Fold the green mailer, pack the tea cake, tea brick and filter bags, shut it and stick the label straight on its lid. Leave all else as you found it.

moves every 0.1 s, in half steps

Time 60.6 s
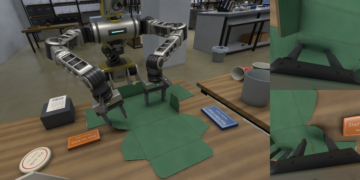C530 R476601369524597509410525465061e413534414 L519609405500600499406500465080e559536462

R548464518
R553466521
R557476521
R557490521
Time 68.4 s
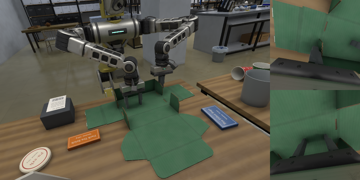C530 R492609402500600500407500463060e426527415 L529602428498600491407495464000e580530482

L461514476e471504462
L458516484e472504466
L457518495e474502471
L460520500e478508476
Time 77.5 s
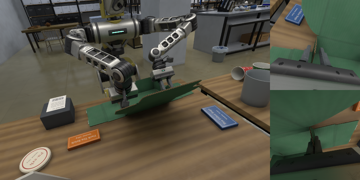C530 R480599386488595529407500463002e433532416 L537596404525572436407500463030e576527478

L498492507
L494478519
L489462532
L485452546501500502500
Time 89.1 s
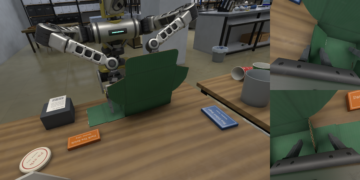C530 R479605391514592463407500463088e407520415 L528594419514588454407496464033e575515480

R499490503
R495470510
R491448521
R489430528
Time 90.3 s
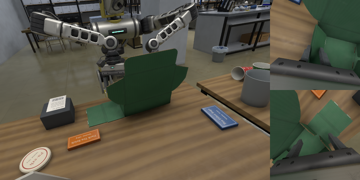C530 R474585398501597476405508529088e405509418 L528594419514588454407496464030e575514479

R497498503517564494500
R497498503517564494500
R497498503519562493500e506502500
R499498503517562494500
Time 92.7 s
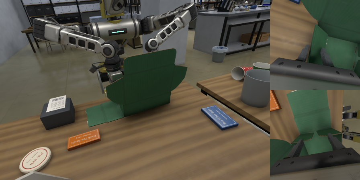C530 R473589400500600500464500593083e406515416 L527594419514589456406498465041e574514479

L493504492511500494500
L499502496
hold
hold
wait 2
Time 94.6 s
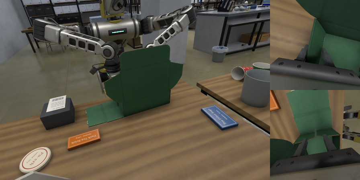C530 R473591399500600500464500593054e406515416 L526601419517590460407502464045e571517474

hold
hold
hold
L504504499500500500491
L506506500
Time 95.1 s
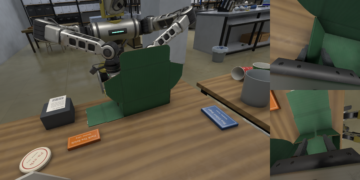C530 R473591399500600500464500593054e406515416 L527602419517590460407501464037e571518474

L506506500500500500491
L511506502
L514508503502500499491
L517512504
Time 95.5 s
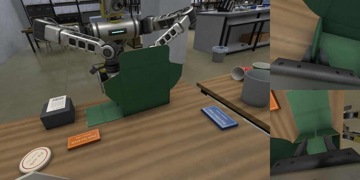C530 R473591399501600500464500593054e406515416 L528603419516590459406501465022e573519475

L517512504501498497491
L517512506
L514510503501498497494
hold
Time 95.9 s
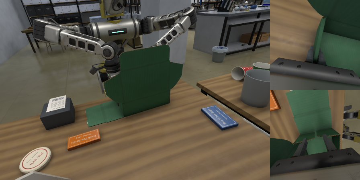C530 R473591399501600500464500593054e406515416 L530604420516590459406500465010e574519476

L510508503501498497496
hold
L509508501501498497496
hold
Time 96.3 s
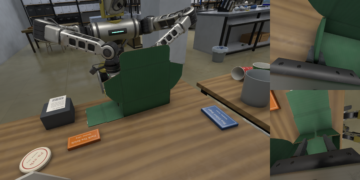C530 R473591399501600500464500593054e406515416 L530604420516590459406501465008e574519477

hold
L509512501502498499507
L509518501
L509524501
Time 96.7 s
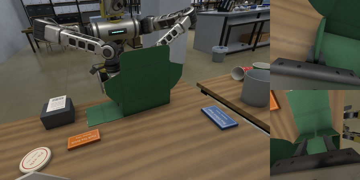C530 R473591399501600500464500593054e406515416 L530604420516590459406500465009e574520477

L510530503
L510534503504498499507e495510491
L508536503
L508536503
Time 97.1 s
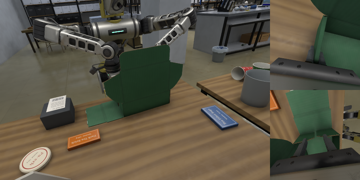C530 R473591400501600500464500593054e406515416 L530605420516590459406501465009e573520476

L510540503
L509540501
L509540501
hold
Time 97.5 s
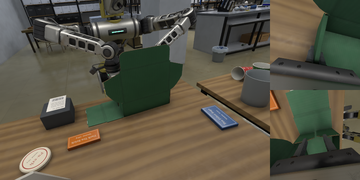C530 R473591400501600500464500593054e406515416 L530607420516590460406501465010e573520475

hold
hold
R498496501 L504520500501500497490
R498478501501498502500 L503504501
R492458495499484496500e476478509 L501502502501500497500
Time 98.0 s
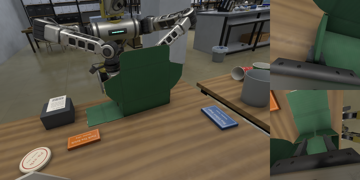C530 R473589400500600500463500593054e406514416 L530607420516591461406501465009e573520476

R480454493496466489500e457480512 L503500501
R470470490494452485500 L517500506
R467488487494446483500 L534500511
R467498487492442484500 L547500516e531506535
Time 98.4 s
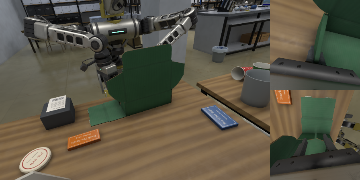C530 R467582397510599498436508576054e394513419 L533607421516591461406501465009e576520478

R468500489492442484500 L550500519e536516544
R468500489493442481500 L553500521e536512549
R466502489493442481500 L552500519e530506546
R466500489493440481500 L547500516e527510543
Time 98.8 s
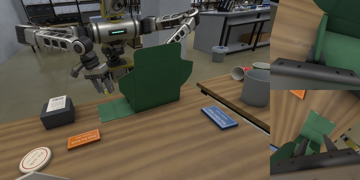C530 R460582395525597499412523542054e381519423 L544606426516591461406502465009e583522489

R467500491494440483500 L540502515e524518540
R466500489492442484500 L525506510e513514523
R464502490492442484500 L510508503e505508507
R462510491491442482500
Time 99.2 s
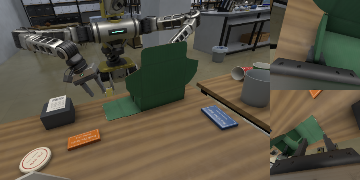C530 R453582393535593507407536499054e373524428 L550607428516591461406501465009e587525495

R465524492494444483500
R476550494496458489500
R486572497497476493500
R494570500499488496500
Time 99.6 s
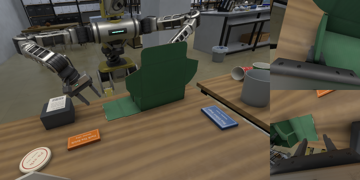C530 R447592392541590516415544470054e370530429 L550607428516591461406501465009e587525495

R498554501
R502530499
R499512498
hold
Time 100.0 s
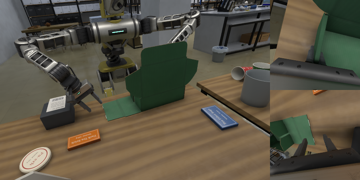C530 R447599392541590516416544468054e371533428 L550607428516591461406501465009e587525495

R500500500
hold
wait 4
R510514503501500497460 L500502500500500500500
R517530504502498493460e510506492 L502498499499500503500
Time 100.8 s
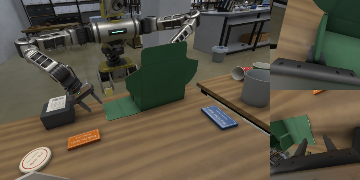C530 R448600392542589517416545468046e371534428 L550607428516591461406501465009e587525495

R515536505502498495460e514506491 L502498499496500506500
R510530503501500497484e509510495 L500498500495498508500
R508522503500500500500 L500498500497498510500
R510514503 L500498500498500507500
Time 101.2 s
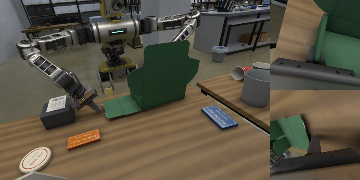C530 R450607393544588518418547468000e373535427 L550606428511591459407496464009e588526498

R515508507
R523504509
R526498512
R528494511
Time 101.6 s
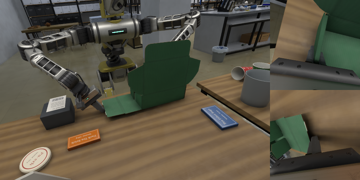C530 R455607395543588518418547468000e375536425 L550606428510591459407494464009e589526498

R528490511 L497500499499500498500
R530486512 L495500498501500497500
R534484515 L490498495501502497500
R534484515 L488498496499502498500
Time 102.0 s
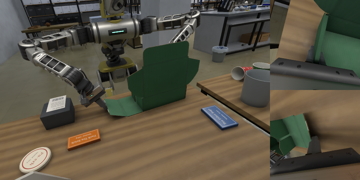C530 R459605396543589517417546468000e377535424 L552607428515591461407500464009e588525497

R536484516 L488502496501502497500
R534482515 L492506497500502496500
R534480515501500497500 L493506498
R534480515502500495500
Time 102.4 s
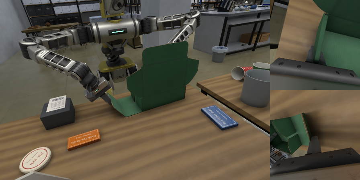C530 R466600399544588517418547468000e380533422 L551607428516591461407501464009e587525495

R534474515504498494500
R536466516503498492500
R523478510 L495506498
R510492505
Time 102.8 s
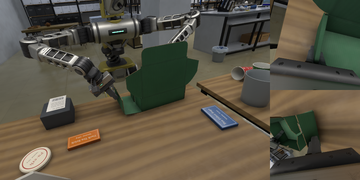C530 R471594401547586519420551469000e382532421 L550607428516591461406501465009e587525495

hold
hold
hold
R495506498503500492540
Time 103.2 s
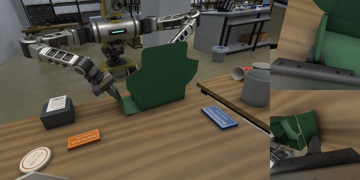C530 R472594402547586519420551469000e382532421 L550607428516591461406501465009e587525495

R492510497504500488540
R507504502504500488538e493506503
R528492506500500489500
R543486512496500489500
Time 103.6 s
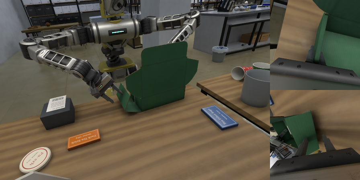C530 R473594402554581521424558470050e381533422 L550607428516591461406501465009e587525495

R547484512491500486500
R550486513487500488500
R554488514484500491500
R561488515483500494500
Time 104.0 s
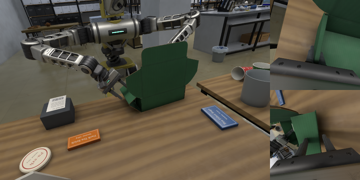C530 R484591405561578513429561464050e384533420 L550607428516591462407501464009e587525495

R565486518483500494500e543476484
R551488521483500494500e528474489
R529494521483500496500
R518502514482502503500
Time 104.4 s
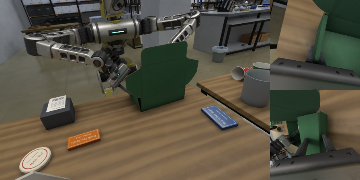C530 R495588409564577503432559456050e390528418 L550607427516591461406501465009e587525495

R518508508478506510500
R514510503475508518500
R507510497473512525500
R507508495474514527500
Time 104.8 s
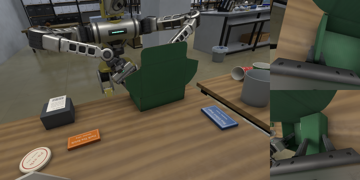C530 R497590410554583485423541451050e399522416 L550607427516591461406501465009e587525495

R508508493476516526500
R506510493481516529500
R505514492485516529500
R503518492489514528500
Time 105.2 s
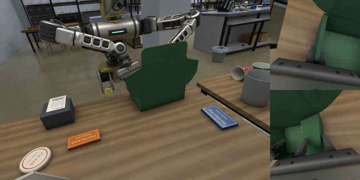C530 R498592409533588467411517457050e414517415 L550607428516591462407501464009e587525495

R502522493490512525500
R500522496493510520500
R500524496495508515500
R499526498
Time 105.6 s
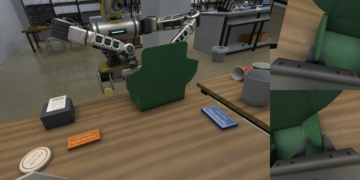C530 R499596408517590460407501463050e425517416 L550607428516591462407501464009e587525495

R499526498
R500526500
R500526500
hold
